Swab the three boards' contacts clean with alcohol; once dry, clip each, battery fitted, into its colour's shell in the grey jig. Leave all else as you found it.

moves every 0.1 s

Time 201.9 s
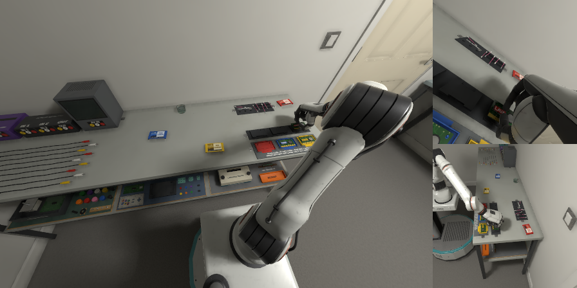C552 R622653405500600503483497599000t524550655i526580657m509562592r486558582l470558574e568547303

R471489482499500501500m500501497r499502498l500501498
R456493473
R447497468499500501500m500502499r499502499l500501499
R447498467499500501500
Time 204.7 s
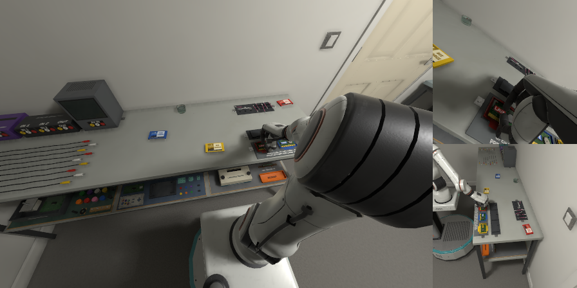C552 R566658371497600501483498598000t524550655i526580657m509564589r486561579l469560572e536531269

hold
hold
hold
R501500500
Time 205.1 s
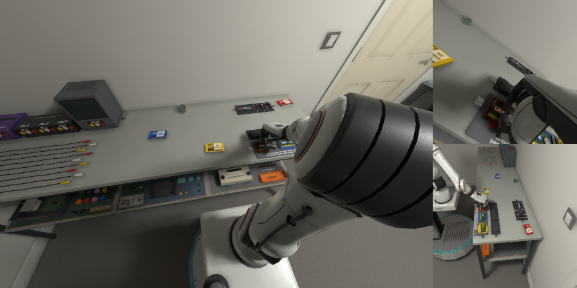C552 R566658371497600501483498598000t524550655i526580657m509564589r486561579l469560572e536531269

hold
hold
hold
R500499500t500503499i500497499
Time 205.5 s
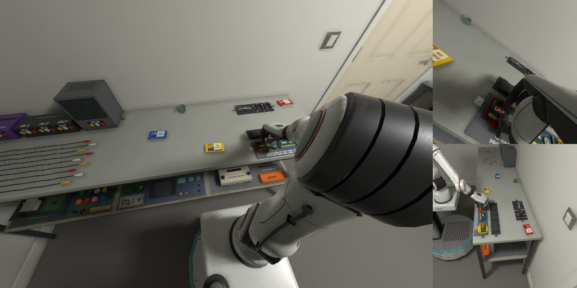C552 R566658371497600501483498598000t524550655i526580657m509564589r486561579l469560572e536531269

R500497500t500499500i500499500
R499491500i500501500
R499486503500499499500t500498500i500502500
R499482516500496499500t500497500i499505500m500499502r500499501l500499501
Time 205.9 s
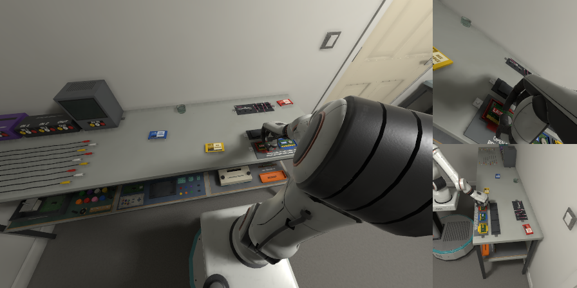C552 R566656371497600501483498598001t524550655i526580657m509564589r486561579l469560572e535531267

R498482532500492500500t500492500i499510500m500499507r500498506l501498505
R497488548500489500500t500494500m500499508r500498505l500498504
R496495556500487500500t500497500m500500509r500498509l501498508
R496499560501486500500m500500508r500500506l501499505
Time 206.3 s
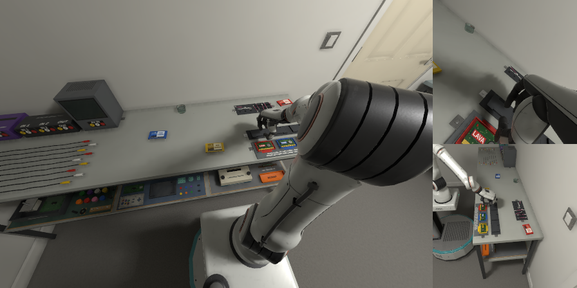C552 R565650390498600500468499595012t524543655i525590657m509563598r486558586l469557577e542532281

R496500561502486500500m500499507r500500505l501500504
R496499560502487500500r500500503l500500502
R495499560502487500500l500500502
R496499561503486500500r500499502l500500502
